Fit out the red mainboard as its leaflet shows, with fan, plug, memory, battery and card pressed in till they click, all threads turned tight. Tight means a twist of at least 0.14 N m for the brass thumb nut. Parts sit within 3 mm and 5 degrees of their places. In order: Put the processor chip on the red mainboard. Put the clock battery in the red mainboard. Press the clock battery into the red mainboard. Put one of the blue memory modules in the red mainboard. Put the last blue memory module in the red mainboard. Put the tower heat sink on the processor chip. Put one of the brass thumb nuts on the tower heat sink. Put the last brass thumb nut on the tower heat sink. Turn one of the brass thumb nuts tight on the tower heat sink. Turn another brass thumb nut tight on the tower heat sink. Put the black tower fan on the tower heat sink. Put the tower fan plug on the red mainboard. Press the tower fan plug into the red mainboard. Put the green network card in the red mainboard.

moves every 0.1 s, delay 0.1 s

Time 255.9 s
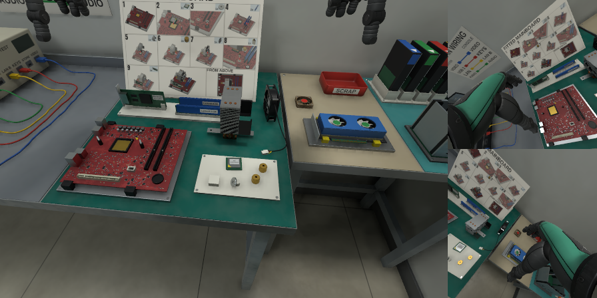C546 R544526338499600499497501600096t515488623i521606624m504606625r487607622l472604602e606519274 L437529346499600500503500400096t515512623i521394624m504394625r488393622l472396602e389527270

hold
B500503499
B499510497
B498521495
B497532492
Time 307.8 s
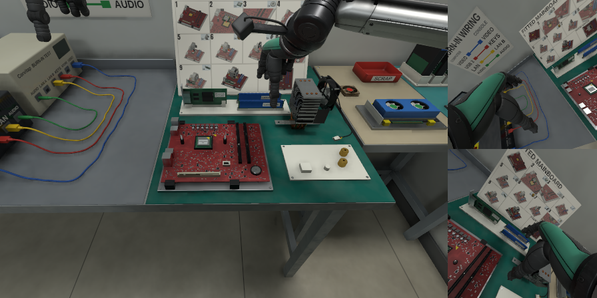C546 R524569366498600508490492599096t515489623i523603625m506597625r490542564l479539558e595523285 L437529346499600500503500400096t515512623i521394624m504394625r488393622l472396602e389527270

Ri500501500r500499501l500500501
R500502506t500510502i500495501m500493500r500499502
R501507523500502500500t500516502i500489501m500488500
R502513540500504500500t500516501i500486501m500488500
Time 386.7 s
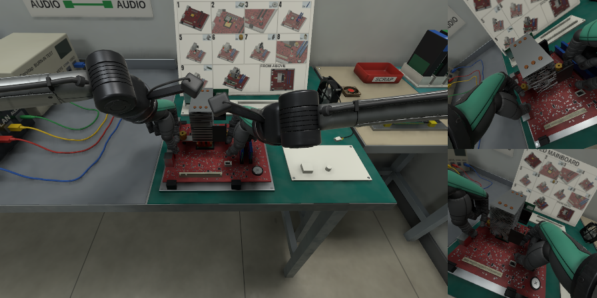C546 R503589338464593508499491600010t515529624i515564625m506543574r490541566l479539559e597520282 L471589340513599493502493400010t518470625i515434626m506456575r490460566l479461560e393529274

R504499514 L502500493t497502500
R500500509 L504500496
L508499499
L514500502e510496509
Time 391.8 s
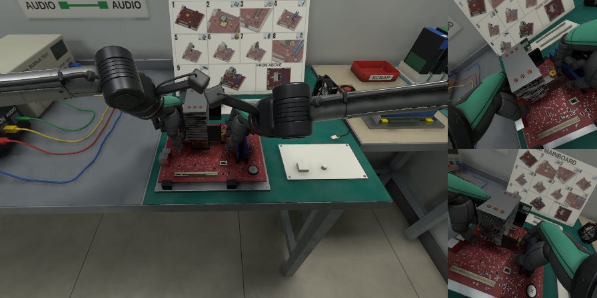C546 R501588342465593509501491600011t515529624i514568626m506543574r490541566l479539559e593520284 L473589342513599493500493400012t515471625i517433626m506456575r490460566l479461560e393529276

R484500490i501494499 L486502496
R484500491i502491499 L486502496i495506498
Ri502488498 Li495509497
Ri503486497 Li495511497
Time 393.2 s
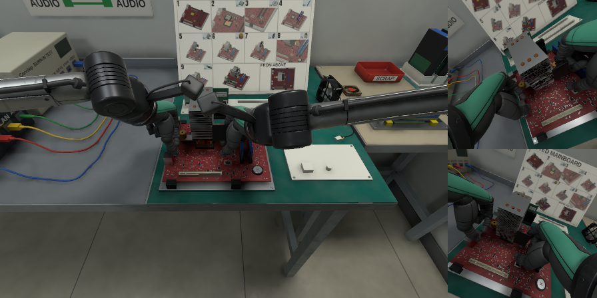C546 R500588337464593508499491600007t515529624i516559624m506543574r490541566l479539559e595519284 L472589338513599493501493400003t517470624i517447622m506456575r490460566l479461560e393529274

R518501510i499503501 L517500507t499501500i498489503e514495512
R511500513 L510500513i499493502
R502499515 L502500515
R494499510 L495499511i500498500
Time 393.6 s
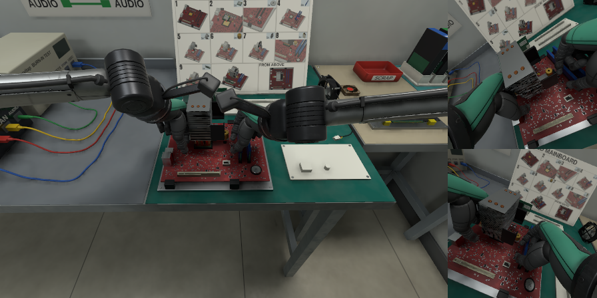C546 R505588340464593508499491600010t515529624i515565626m506543574r490541566l479539559e597519281 L477589341512599493502493400010t515471625i515437625m506456575r490460566l479461560e396528278

R490500503 L492499505
R490499498 L490500500i499496500
R488499495e491497505 L487500498
R486499494e493496504 L485500498i498495501
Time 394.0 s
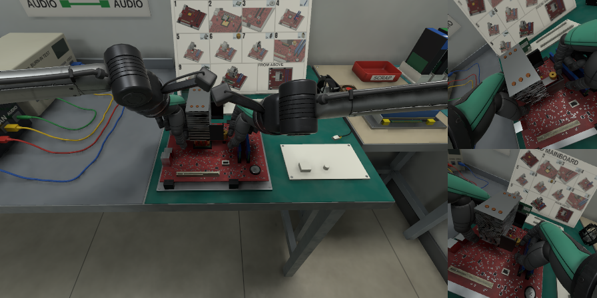C546 R503588343464593508499491600010t515529624i515565626m506543574r490541566l479539559e595519283 L475589343512599493501492400009t515471625i517438625m506456575r490460566l479461560e396529278

R484499492i501498499 L484500497i497495501
R484499491 L485501497i497495501
R484499491 L485502497
R484499491i502492498 L485502496
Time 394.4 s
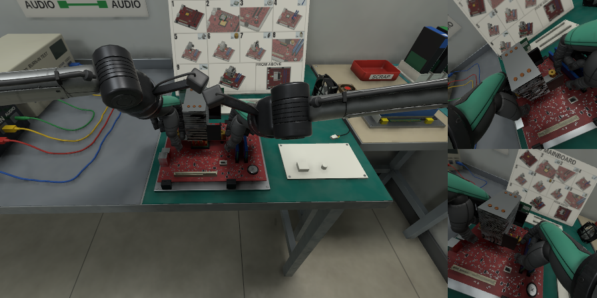C546 R501588341465593509502491600013t515529624i514571626m506543574r490541566l479539559e592518284 L473588342513599493500493400012t515471625i517433626m506456575r490460566l479461560e392529276

R484499490i502489498 L485502495
R484499490i503486498 L485502496i495502499
R484499490i503483497 L485503496i495504499
R484499490i504480496 L485503495i494506498
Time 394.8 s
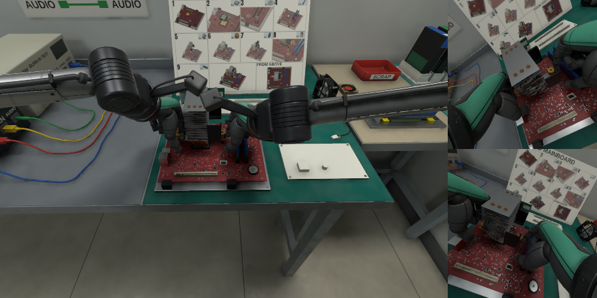C546 R501588339465593509503491600015t515529624i513576626m506543574r490541566l479539559e592519284 L473588340513599493499493400014t515471625i518429627m506456575r490460566l479461560e391529275

R486499489i504478496 L486503494i494509498
R490499491i504478495 L490503494i494512497
R504500499i499501500 L494503497i494516497
R512500504i498507502 L500503501i495519496
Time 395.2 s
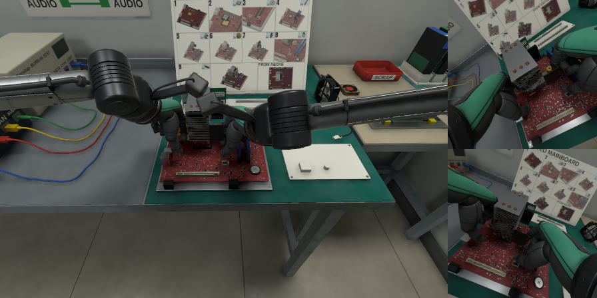C546 R499588336464593508500491600005t515529624i517556623m506543574r490541566l479539559e594519284 L475588338514599494498494400017t515472625i518423627m506456575r490460566l479461560e392529275

R515499508i498509503 L504503504i497521495
R509499512e503497497 L503502510e510497508
R503499515 L503499515i498499500
R501499511i500502500 L501500511i498493502
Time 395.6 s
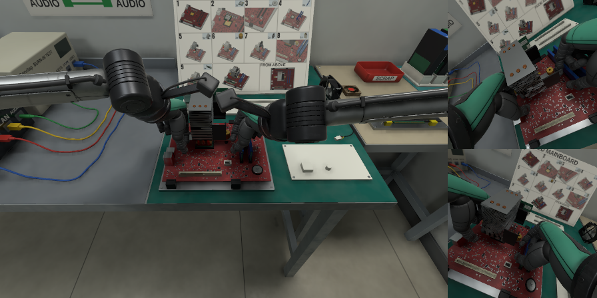C546 R505588341464593508499491600009t515529624i515563625m506543574r490541566l479539559e597519282 L477589342513599493501493400007t515472625i516443623m506456574r490460566l479461560e398529279

hold
Li499495501
L500499499i499495501
hold
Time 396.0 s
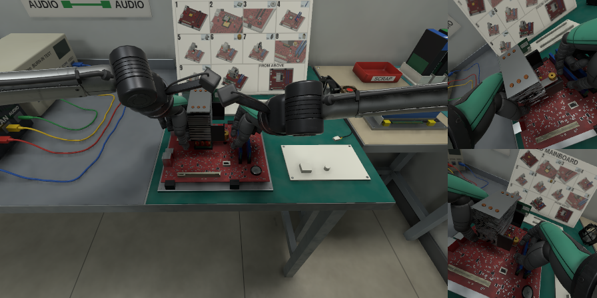C546 R505588343464593508499491600010t515529624i515564625m506543574r490541566l479539559e597519282 L477589344512599493502493400010t515471625i515437625m506456575r490460566l479461560e398529279

R500500500 Li499497501
hold
L501500501
Li500498500
hold
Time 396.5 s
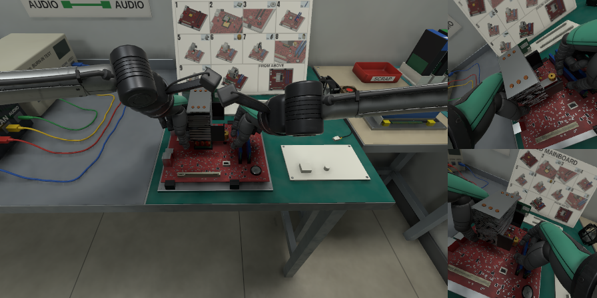C546 R505588343464593508499491600010t515529624i515565625m506543574r490541566l479539559e597519282 L478589344512599493502493400011t515471624i515435626m506456575r490460566l479461560e398529280

hold
L500500499
R498500500 L498500500t501500500
R493500500 L494500500
R490500499 L491500500
R489499496 L489500498i499500500
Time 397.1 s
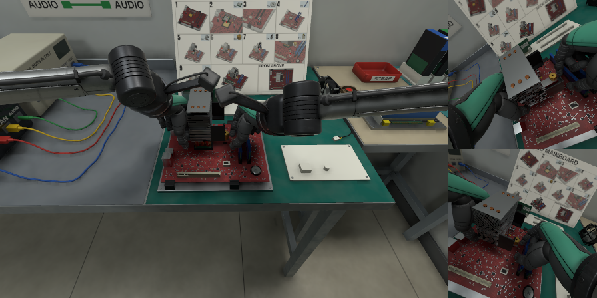C546 R504589343464593508499491600010t515529624i515565625m506543574r490541566l479539559e596519283 L476589344513599493502493400011t515471625i515434626m506456575r490460566l479461560e397529279

R487499494 L487500497
R485499493 L486500497
R484499491 L486500496i498503500
R484499490i501497500 L486500496i498504499
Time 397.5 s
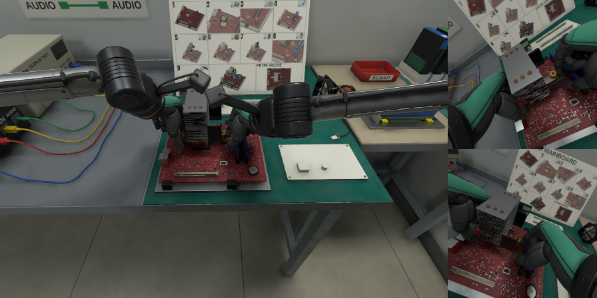C546 R501588342465593509501491600012t515529624i514568626m506543574r490541566l479539559e592519284 L473589343513599493500493400013t515471625i517431626m506456575r490460566l479461560e393529276

R484499490i501495499 L486501496i497507498
R484499491i502492499 L486501495i496509498
R484499492i502489498 L486501495i496512497
Ri502486498 Li496513497
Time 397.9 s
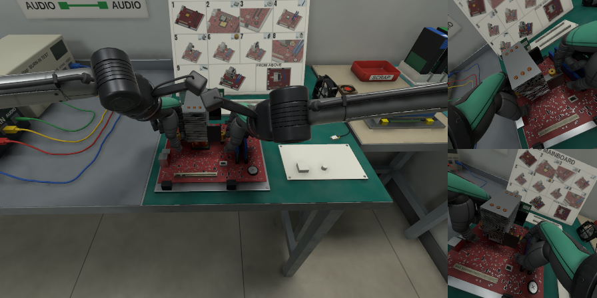C546 R501588340465593509502491600014t515529624i514573626m506543574r490541566l479539559e592519284 L473589341513599493499493400015t515471624i518427627m506456575r490460566l479461560e392529275

Ri503484497 Li496516496
Ri503483497 Li496517496
Ri503481496 Li496519495
R483499492i504480496 L485501497i497520495
R483499490i504479495 L485501495i498521494
R484499488i504478495 L485501493i499523494
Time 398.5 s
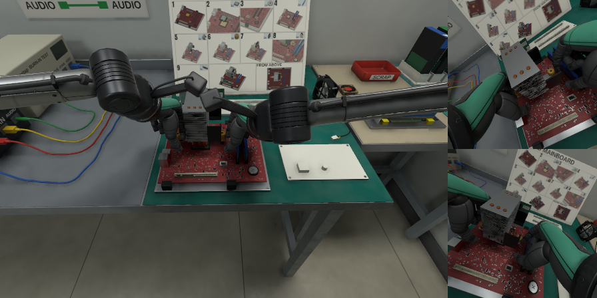C546 R501588340465593509503491600014t515529624i514572626m506543574r490541566l479539559e592519284 L473589341513599493498493400015t515472624i517427627m506456575r490460566l479461560e391529275

R487499490 L485502491i499524493
R499499494i499507502e503497497 L487502491i499527493
R506499497i498511503 L499499494t499500500i499507498
R513499502i498509502 L512499500i497490503
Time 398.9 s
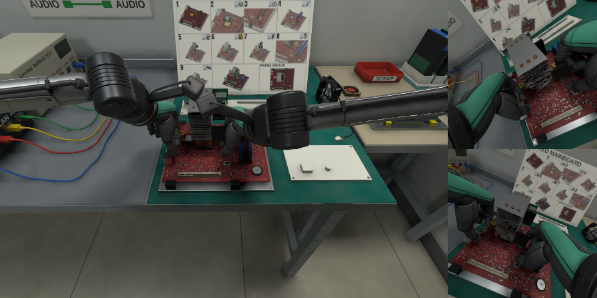C546 R499589337464593508499491600006t515529624i517556623m506543574r490541566l479539559e594519284 L472589339513599493500493400003t517471624i517449621m506456575r490460566l479461560e392530274

R518501507i498506501 L518500505i497486504
R515500512i499502500 L514500511i498489503e514496512
R506499515 L506500515
R498499513 L498499514
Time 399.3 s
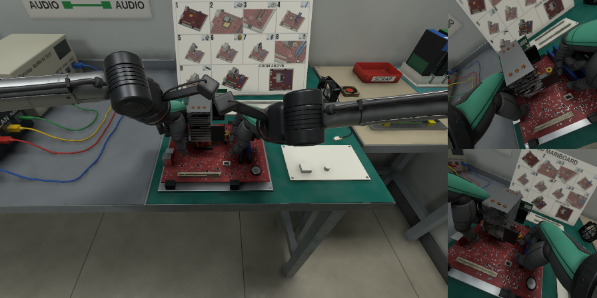C546 R504589339464593508499491600010t515529624i515565625m506543574r490541566l479539559e597520281 L477589341512599493502492400010t515471625i515438625m506456575r490460566l479461560e396529278

R492499506 L493499507i500498500
R490499500 L491499501
R489499496e491495505 L489499498
R487499494e491497505 L488499497i499498501
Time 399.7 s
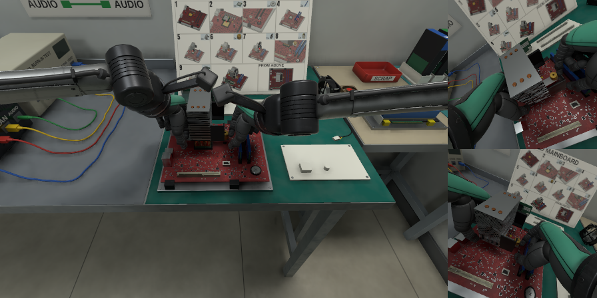C546 R503588343464593508499492600010t515529624i515565625m506543574r490541566l479539559e594519283 L475589344512599493501492400011t515472624i516436625m506456575r490460566l479461560e396529278

R485499493e494499504 L486500497
R484499491i500499500 L486500496
R484499490i501497500 L486500496i497501499
R484499490 L486501496i496503499
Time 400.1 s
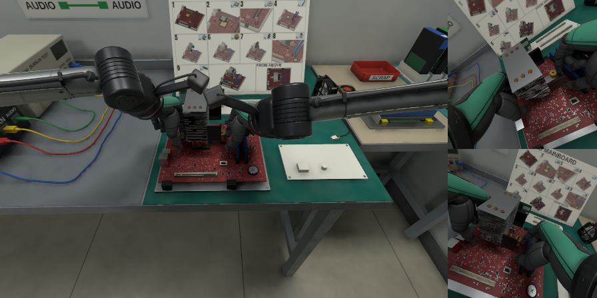C546 R501588341465593509501491600012t515529624i514569626m506543574r490541566l479539559e592519284 L473589342513599493500493400013t515472624i518432627m506456575r490460566l479461560e393529276

R484500491i502492499 L487501495i495505498
R484500491i502490499 L487501494i495508498
R484500490i502487498 L486501494i495511497
R484500489i503485498 L486501494i495514497
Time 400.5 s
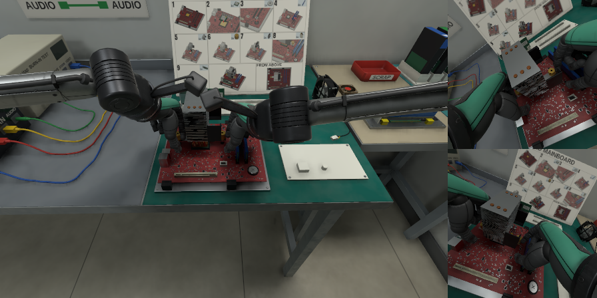C546 R501588339465593509503491600015t515529624i513574627m506543574r490541566l479539559e592519284 L473589340513599493499493400016t515472624i518425627m506456575r490460566l479461560e391529275

R485500488i503482497 L486501493i495517496
R487500489i504480496 L489501492i496520496
R494499493 L492501493i496523495
R508499501i499503500 L497502497i497526494
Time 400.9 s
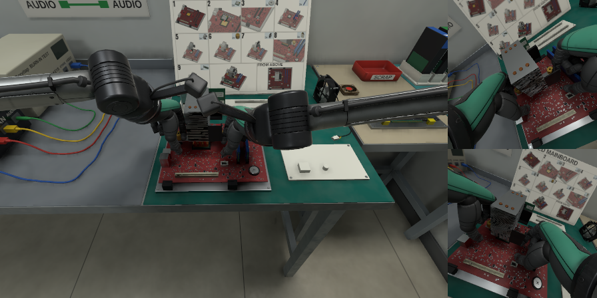C546 R499588336464593508500491600007t515529624i516559624m506543574r490541566l479539559e593519284 L474588339514599493498493400018t515472624i517422627m506456575r490460566l479461560e392529274

R515499505i498508502 L506501502i499520494
R514500511i498508502 L513499509i498497501
R509501516e499497500 L509500515i498490503e511497509
R502500514 L502500514i498489503
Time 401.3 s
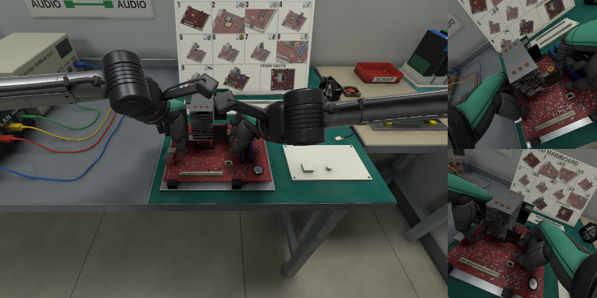C546 R504588339464593508499491600009t515529624i515563625m506543574r490541566l479539559e598520282 L477589341513599493501493400005t515472625i517447622m506456575r490460566l479461560e397529278

hold
L499499501
Li500498501
R501500500 Li500499500
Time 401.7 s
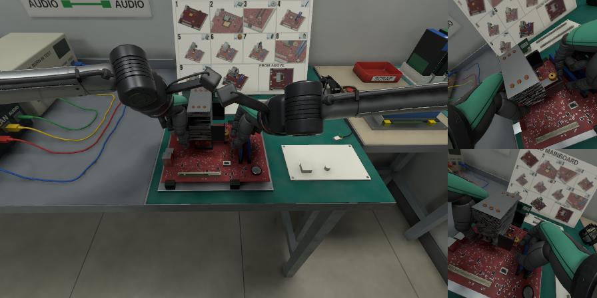C546 R505588343464593508499491600009t515529624i515564625m506543574r490541566l479539559e597519282 L478589344513599493502492400010t515471624i515436625m506456575r490460566l479461560e398529279

hold
hold
R500500500 Lt501500500
hold
Lt501499500
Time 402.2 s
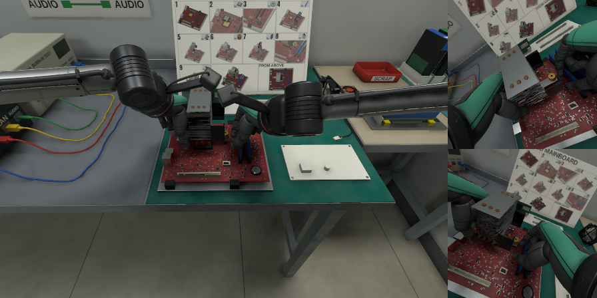C546 R505589343464593508499491600009t515529624i515564625m506543574r490541566l479539559e597519282 L477589344513599493502493400011t515472624i515436625m506456575r490460566l479461560e398529279

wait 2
R496499500 L496500500
R491499500 L492500500
R489500498 L490500499
R488500495 L488500498t500501500
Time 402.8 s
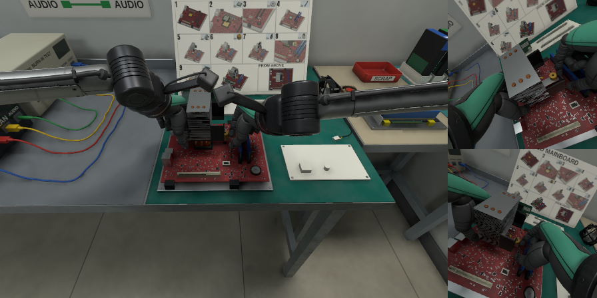C546 R503589343464593508499491600009t515529624i515563625m506543574r490541566l479539559e595519283 L476589344513599493501493400010t515471624i516436625m506456575r490460566l479461560e396529278

R486500493 L487500497
R484500492 L486500496i498500500
R484500491 L486500496
R484500490 L486500496
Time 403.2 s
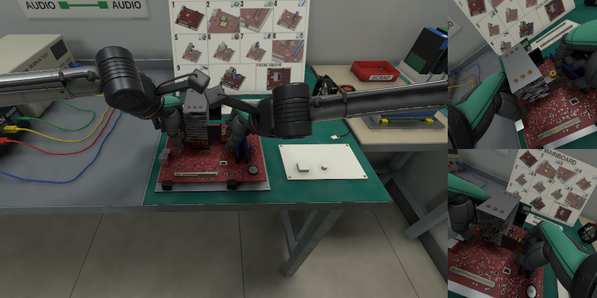C546 R501588342465593509501491600011t515529624i514567626m506543574r490541566l479539559e592519284 L473589343513599493500493400013t515471624i517432626m506456575r490460566l479461560e393529276

R484500490i501495499 L486501496i497506499
R484500491i502492498 L487501496i496508498
Ri502489498 L487501497i496511498
Ri503487498 Li496514497
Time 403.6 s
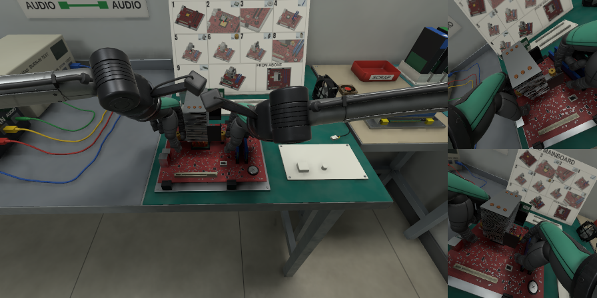C546 R501588340465593509503491600014t515529624i514573626m506543574r490541566l479539559e592519284 L473589341513599493499493400015t515472624i519427627m506456575r490460566l479461560e392529275

Ri503485497 Li496516497
Ri503483497 Li496517496
Ri503482496 L486501498i496519495
R483500491i504481496 L486501496i496520495
R484500489i504480496 L485501493i497521494
R484499488i504480495 L485501491i498523494
